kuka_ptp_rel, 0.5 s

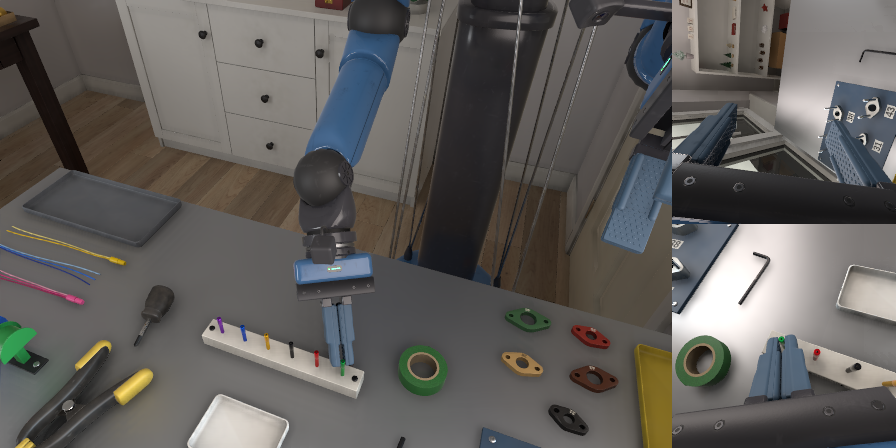R joints 4 -6 84 28 -39 139, 532 -183 45, 67 25 -69, 35 -94 0, 6. L joints -20 8 122 0 -75 94, 583 33 358, 77 -28 -58, -56 14 -82, 94. Torso joints 800. Camera 854 -123 557, -73 -15 -67, -21 98 0

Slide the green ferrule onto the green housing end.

R: PTP_REL {A1 0.18, A2 -0.50, A3 0.88, A4 -0.02, A5 -0.32, A6 -0.01}
R: GRIP(20.5)
L: PTP_REL {A1 -0.13, A2 -0.22, A3 0.40, A4 -0.11, A5 -0.08, A6 0.07}
